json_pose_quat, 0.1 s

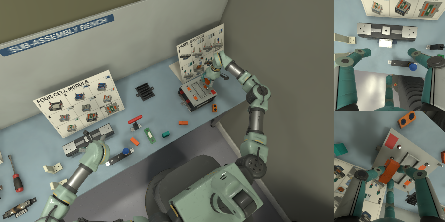R 567 -469 172, 0 0 -100, 0 100 0, 31, tips 0 -19 148, 21 14 148, -21 15 148. L 494 315 235, 39 9 -92, 54 -83 15, 92, tips 0 54 147, 46 -27 147, -46 -27 147. Base. Camera 180 207 1218, 29 -29 -91, -52 -85 10
{"right": {"position": [0.567, -0.469, 0.172], "rotation": [0.000, 0.001, -1.000, 0.002], "gripper": 0.031, "thumb": [0.000, -0.019, 0.148], "index": [0.021, 0.014, 0.148], "middle": [-0.021, 0.015, 0.148]}, "left": {"position": [0.494, 0.315, 0.235], "rotation": [0.017, 0.935, 0.291, 0.202], "gripper": 0.092, "thumb": [0.000, 0.054, 0.147], "index": [0.046, -0.027, 0.147], "middle": [-0.046, -0.027, 0.147]}, "base": [0.000, 0.000, 0.000]}

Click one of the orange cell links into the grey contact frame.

{"right": {"position": [0.567, -0.470, 0.164], "rotation": [-0.001, -0.001, -1.000, -0.001], "gripper": 0.016, "thumb": [0.000, 0.008, 0.133], "index": [0.010, -0.006, 0.139], "middle": [-0.011, -0.005, 0.141]}, "left": {"position": [0.493, 0.314, 0.236], "rotation": [0.017, 0.935, 0.291, 0.203], "gripper": 0.093, "thumb": [0.000, 0.055, 0.147], "index": [0.047, -0.028, 0.147], "middle": [-0.047, -0.028, 0.147]}, "base": [0.000, 0.000, -0.001]}
